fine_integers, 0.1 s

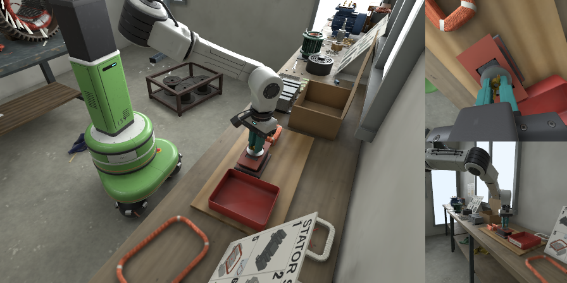R 816 -189 91, 0 0 -100, 92 -38 0, 16. Base. Camera 968 -795 636, -34 67 -65, 88 47 1
81628,-18883,9138,26135,17418,-10,1586,0,0,0

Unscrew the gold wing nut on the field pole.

81635,-18749,9196,22902,21493,-9,4786,0,15,2
